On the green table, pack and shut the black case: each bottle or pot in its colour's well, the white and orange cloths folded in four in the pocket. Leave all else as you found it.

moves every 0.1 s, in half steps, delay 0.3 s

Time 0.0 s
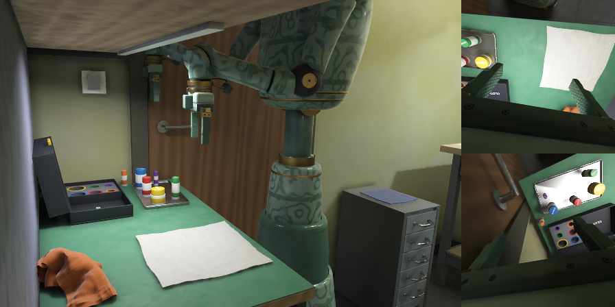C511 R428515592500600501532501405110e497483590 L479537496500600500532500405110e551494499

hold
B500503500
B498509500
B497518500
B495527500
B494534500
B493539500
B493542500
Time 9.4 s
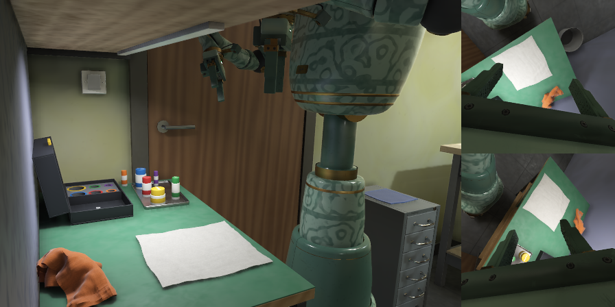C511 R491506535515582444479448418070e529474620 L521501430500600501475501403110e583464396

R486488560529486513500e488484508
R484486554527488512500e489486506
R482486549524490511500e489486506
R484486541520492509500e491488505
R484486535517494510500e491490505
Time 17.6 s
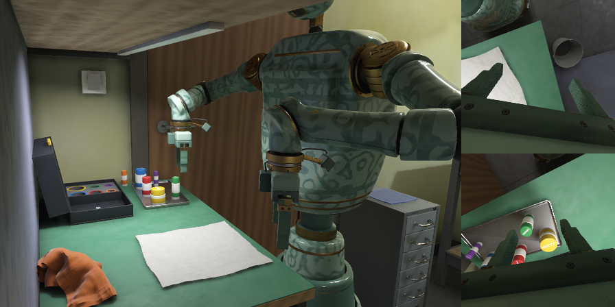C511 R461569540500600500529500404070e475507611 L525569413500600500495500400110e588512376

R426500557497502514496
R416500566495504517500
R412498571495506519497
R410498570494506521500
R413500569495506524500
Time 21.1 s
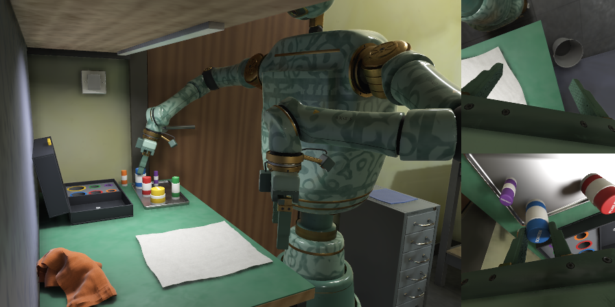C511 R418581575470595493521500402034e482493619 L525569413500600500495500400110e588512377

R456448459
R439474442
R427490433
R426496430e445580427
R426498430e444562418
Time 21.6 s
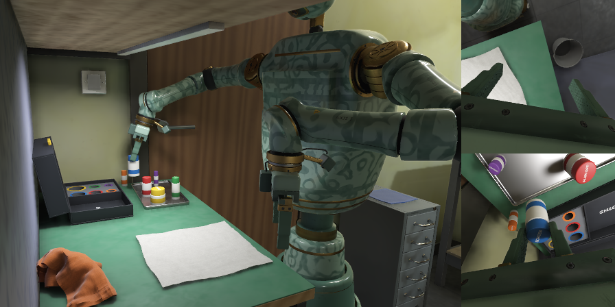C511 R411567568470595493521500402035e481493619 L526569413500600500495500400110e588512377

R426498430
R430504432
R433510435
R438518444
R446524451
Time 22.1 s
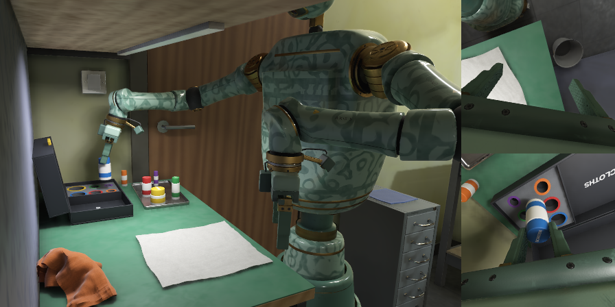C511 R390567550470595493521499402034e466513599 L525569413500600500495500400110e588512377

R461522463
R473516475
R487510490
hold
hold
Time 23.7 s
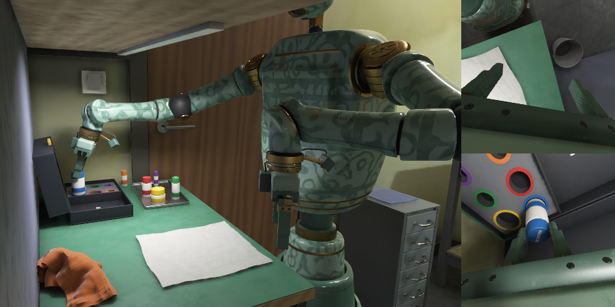C511 R375576535469595493521500402034e457519572 L525569413500600500495500400110e588512377

R502510501
R502510501
R502508501
R500508500
R500510500
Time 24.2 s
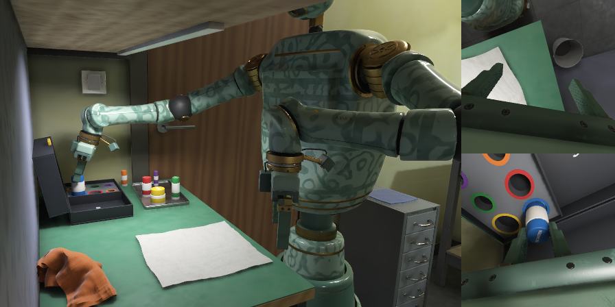C511 R375579535470595493521500402034e457520571 L525569413500600500495500400110e588512377

R500510500
R502510501
R500500500
hold
hold
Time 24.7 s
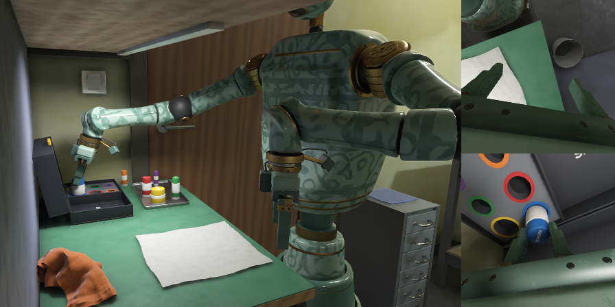C511 R375581535469595493521500402034e457521570 L526569413500600500495500400110e588512377

hold
hold
hold
R502500501500500500514
hold
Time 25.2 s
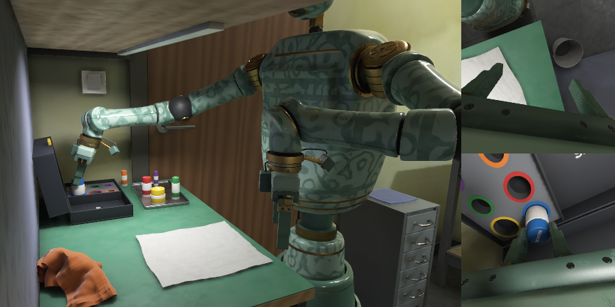C511 R375581535469595493521500402034e457521570 L525569413500600500495500400110e588512377

hold
hold
R500494500
R502482501
R506470500500500500503
R530468499499496502500
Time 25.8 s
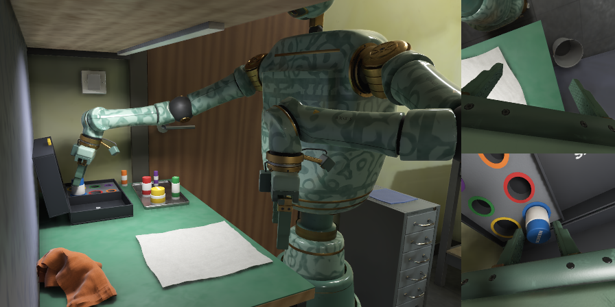C511 R376582535469595493521500402048e457521570 L525569413500600500495500400110e588512377

R561472498499492504505
R587486498498490506500
R598500496496488505504
R601508494496486505500
R603508495498486506504
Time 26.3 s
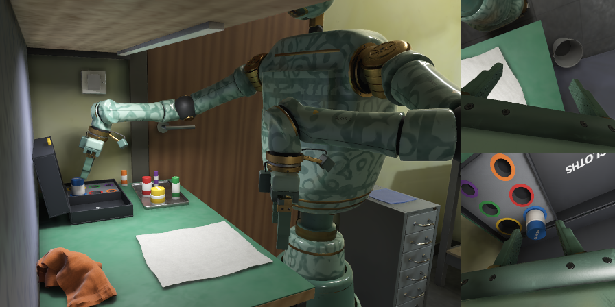C511 R384574535467594492525500403056e460521580 L525569413500600501495501400110e588512377

R605508496498486506500
R603508495496488505503
R600510496496488505500
R598510496499488504500
R592510495499490504500
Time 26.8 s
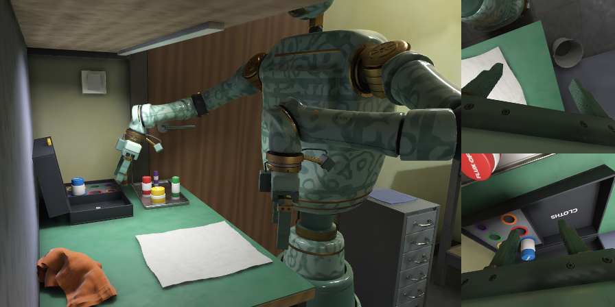C511 R412576534462591485536500407067e471519601 L525569413500600501495501400110e588512377

R585510497497492503500
R568510497
R548508497500498500500
R527504498500498500500
R509500499
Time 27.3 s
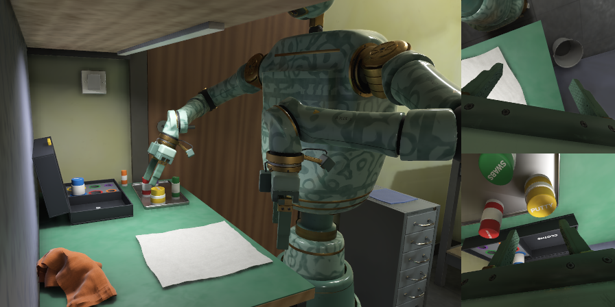C511 R437579533460589480544500410067e478514611 L525569413500600501495501400110e588512377

R502500501
hold
R500500500500500500497
R500510500
R501524503500500500493
R501530503
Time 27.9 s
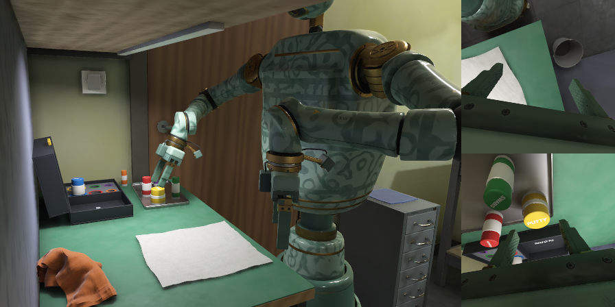C511 R441579532460589479545500411067e479514612 L525569413500600500495500400110e588512377

R502530501
R502520501
R500508500
hold
R500498500500500500478
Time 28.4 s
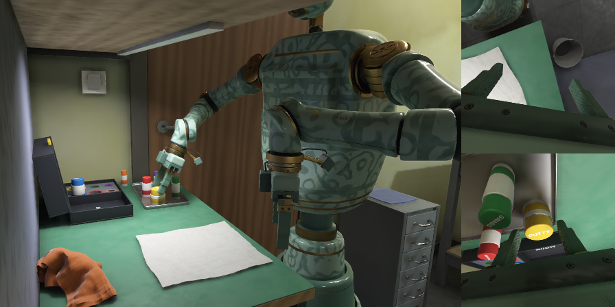C511 R442586532460589479545500411060e480517611 L525569413500600500495500400110e588512377

hold
hold
hold
hold
R502500501500500500494
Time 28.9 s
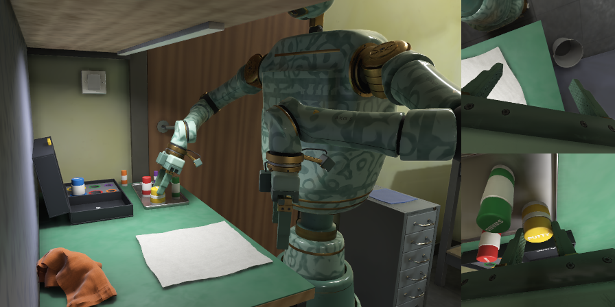C511 R441587532460589479545500411043e480517611 L525569413500600500495500400110e588512377

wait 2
R500498500
R493488502
R483474504
R468454509
R454434512
R440428515
R429432517
R415448520
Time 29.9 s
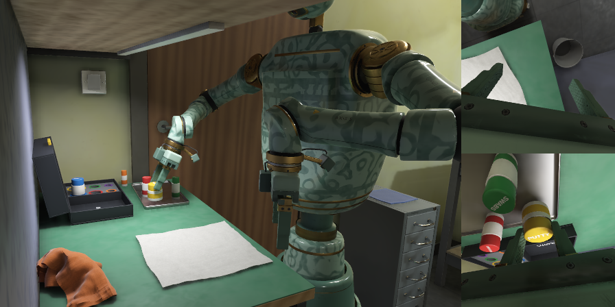C511 R438581533460589479545500411043e479514612 L525569413500600500495500400110e588512377

R407472524
R402490526
R399496527
R398498525
R398498525
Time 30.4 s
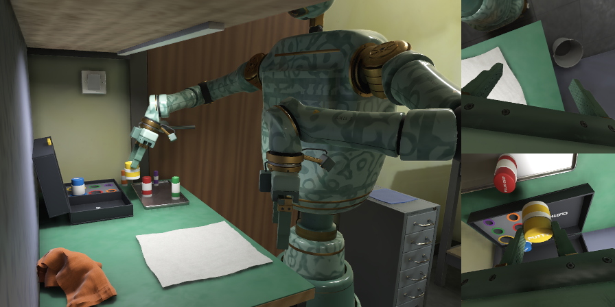C511 R417566538461590479546499411043e475508611 L525569413500600500495500400110e588512377

R399500527501500503500
R399500527
R402504526
R407512524
R431530518
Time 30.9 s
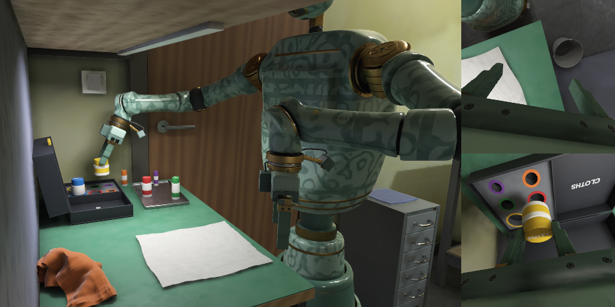C511 R389566546461590479546499411043e468514600 L525569413500600500495500400110e588512377

R459548512
R480550507
R494542504
R500526500
R502510501
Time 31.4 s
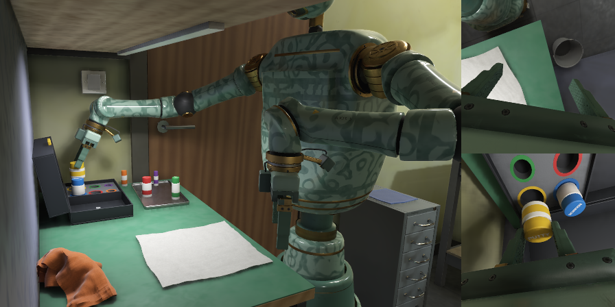C511 R368572551461589478546499411043e459518582 L525569413500600500495500400110e588512377

hold
hold
hold
R501502498
R501506496
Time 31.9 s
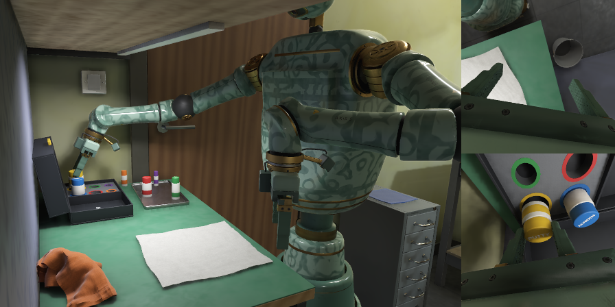C511 R367578551460589479546500411043e459519579 L525569413500600500495500400110e588512377

R501510496
R501510498
R500510500
R499508502
R502508501
R502510501
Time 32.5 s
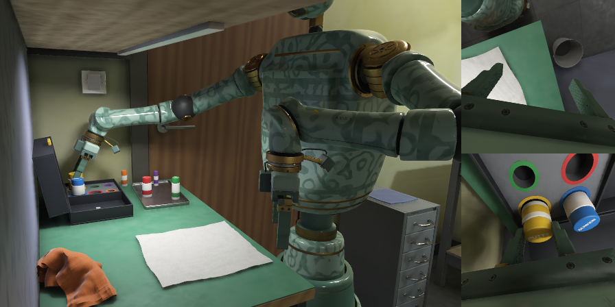C511 R367581551460589479546500411043e459520577 L525569413500600500495500400110e588512377

R500510500
R500510500
R500510500
R502510501
R502508501
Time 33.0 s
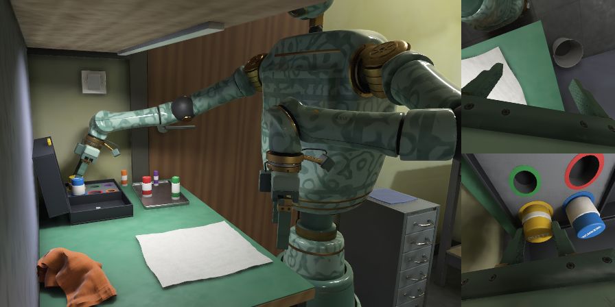C511 R367584551460589479546500411043e459521576 L525569413500600500495500400110e588512377

R502510501
R500510500
R500512500502500501500
R500500500500500500500
hold
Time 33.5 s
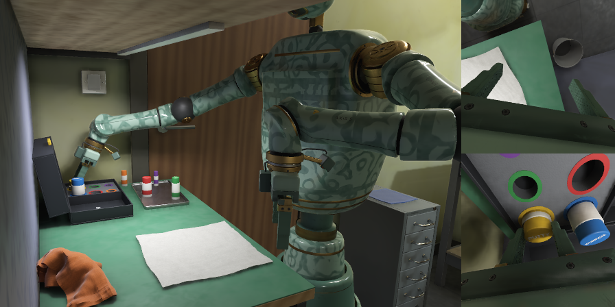C511 R367587551460589479546499411043e459522574 L525569413500600500495500400110e588512377

hold
hold
hold
hold
R501500498500500500513
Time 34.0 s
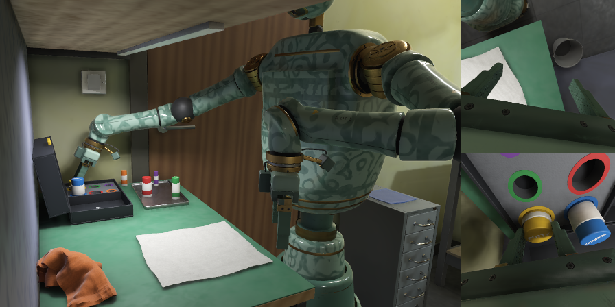C511 R367587551460589479545499411043e459522574 L525569413500600500495500400110e588512377

hold
hold
hold
hold
R501496503
R499492502
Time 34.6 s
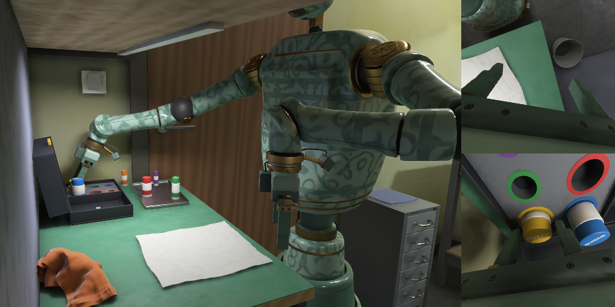C511 R367587551460589479546499411056e459522574 L525569413500600500495500400110e588512377

R500478500
R504462500
R521448502501504496500
R542442502503506493500
R570460502504508489500
R594482502506512485500
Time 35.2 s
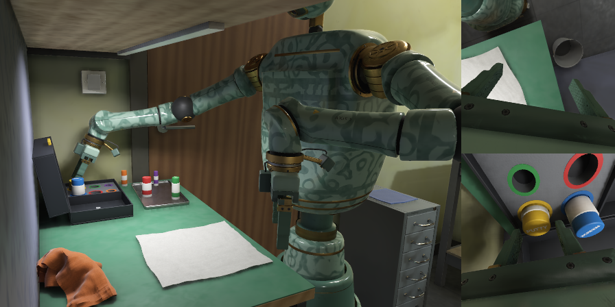C511 R367582551460589479545500411056e459521577 L525569413500600500495500400110e588512377

R603496501505514483500
R604502502505514483500
R606504503505514483500
R607504501505512483500
R603504501505512483500
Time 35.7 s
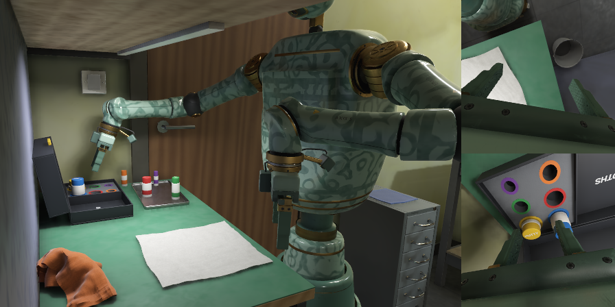C511 R387573551467594487536500407056e466518595 L525569413500600501495501400110e588512377

R598506502505512483500
R590508501503510486500
R582510500502506490500
R560508500501504492500
R540506501
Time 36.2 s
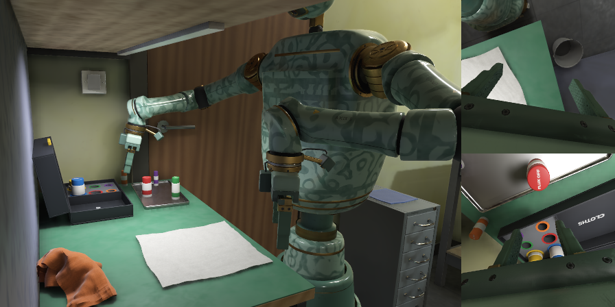C511 R414574551479598495525500403056e473511608 L525569413500600501495500400110e588512377

R519504501501502496500
R506502500
hold
hold
R502514501500500500494
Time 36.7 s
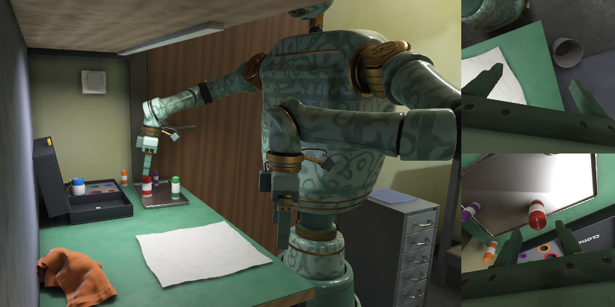C511 R428576552484599497521501402056e476507612 L525569413500600500495500400110e588512377

R501530503500500500490
R501536503
R502530501
R502518501
hold
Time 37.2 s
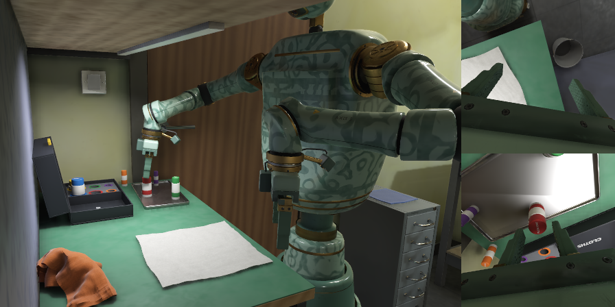C511 R428579552485599497521501402046e476509611 L525569413500600500495500400110e588512377

hold
R500498500500500500478
hold
hold
hold
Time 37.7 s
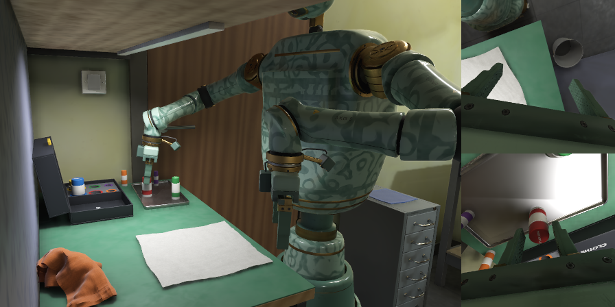C511 R428584552485599497521501402046e476511611 L525569413500600500495500400110e588512377

hold
R500498500499500502495
hold
hold
R500496500
R500480500
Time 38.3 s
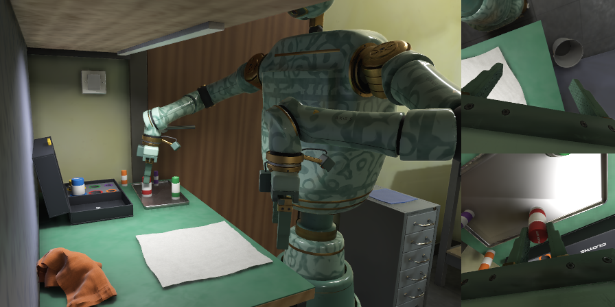C511 R428584552485599497521501402027e476511611 L525569413500600500495500400110e588512377

R498460499
R483438495
R461428489
R432450482
R406478476
R394496474
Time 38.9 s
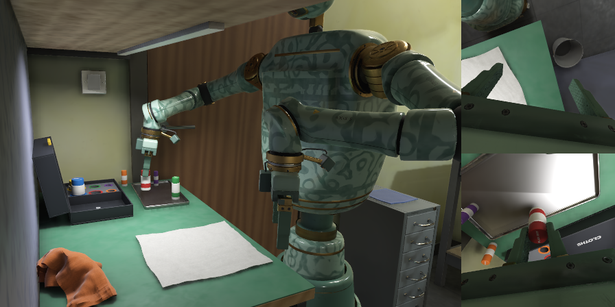C511 R427575551484599497521501402027e475508611 L525569413500600500495500400110e588512377

R394502474
R404514475
R418524479
R437526484
R461524491
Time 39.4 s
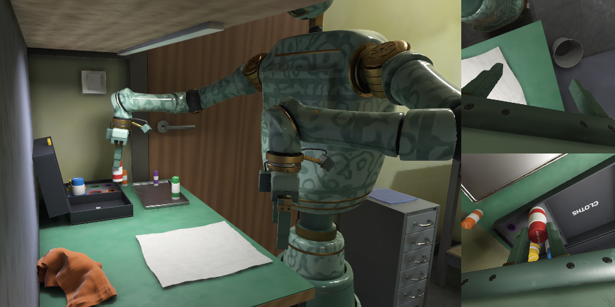C511 R402569545486599497521500402027e465516594 L525569413500600500495500400110e588512377

R481514495
hold
hold
hold
hold
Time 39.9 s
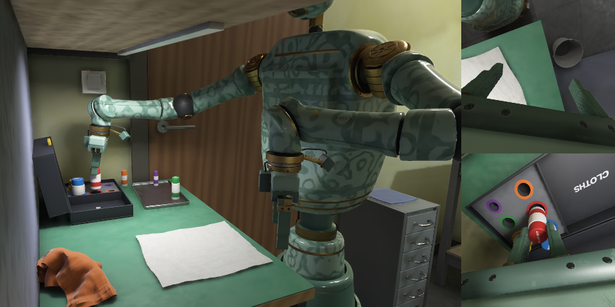C511 R388575541485599497521500402027e459519579 L525569413500600500495500400110e588512377

R501504503
R503508503
R504510501
R502510501
R502510501
R500510500
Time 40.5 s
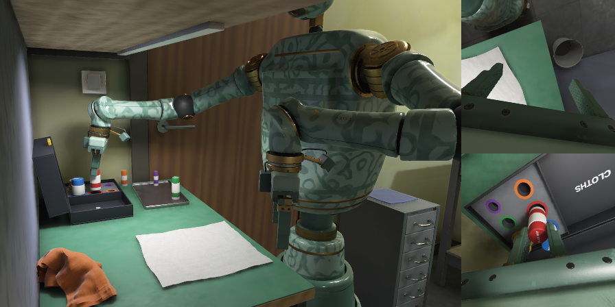C511 R388576542485599497521500402027e459519579 L525569413500600500495500400110e588512377

R500510500
R502510501
R502510501
R502510501
R502510501
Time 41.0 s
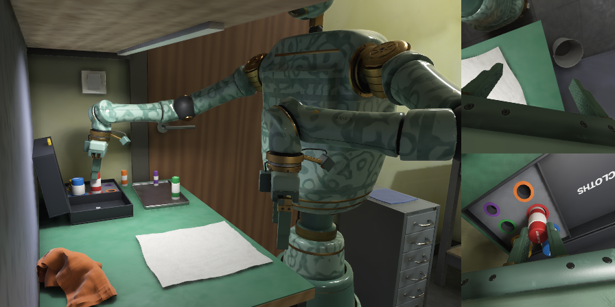C511 R388579542485599497521500402027e459521578 L525569413500600500495500400110e588512377

R502510501
R502510501
R502510501
R502510501
R502510501
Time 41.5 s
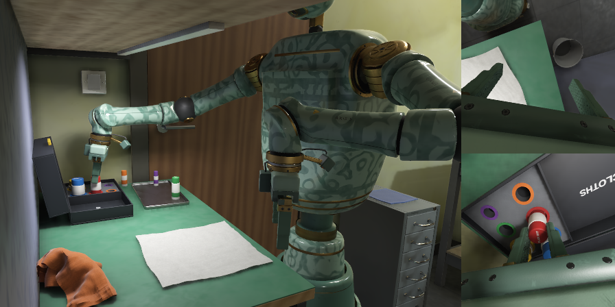C511 R388582542484599497521500402027e460522578 L525569413500600500495500400110e588512377

R502510501
R500500500
hold
hold
hold
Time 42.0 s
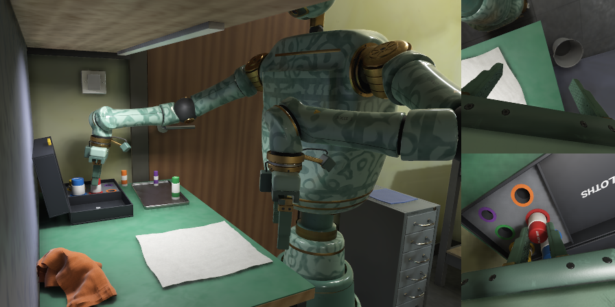C511 R388584542484599497521501402027e460522577 L526569413500600500495500400110e588512377

hold
hold
R501500503500500500514
hold
hold
hold
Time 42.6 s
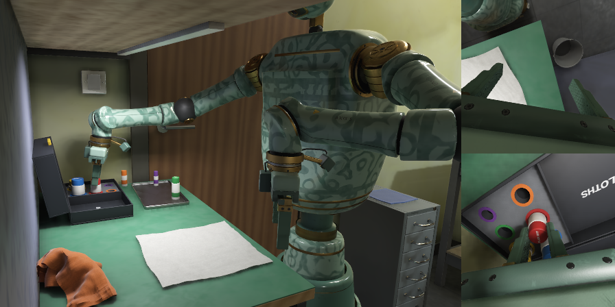C511 R388584542485599497521500402027e460522577 L525569413500600500495500400110e588512377

hold
R500496500
R502488501
R504474500
R519464501
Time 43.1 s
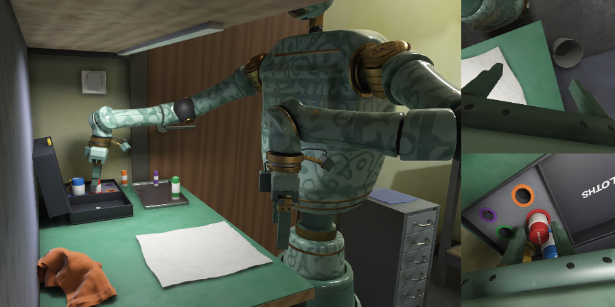C511 R388584542485599497521500402041e460522577 L525569413500600500495500400110e588512377

R548462504
R575468506501498498503
R594480507499498497500
R602490508499500497504
R605494507
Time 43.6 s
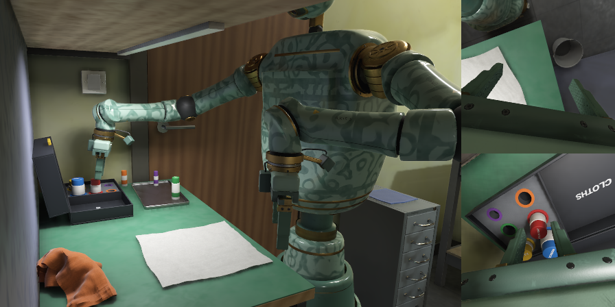C511 R393577542484599497521501402041e462521584 L525569413500600501495501400110e588512377

R605494507
R605494507
R605494507499500497503
R602498508
R596500507
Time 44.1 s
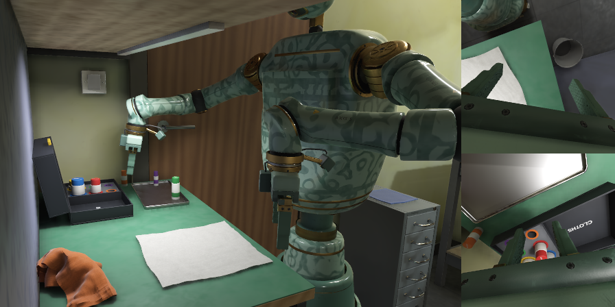C511 R419573544484599497521501402045e471514603 L525569413500600501495501400110e588512377

R588504506
R578508505
R557506503
R536504501
R518504503
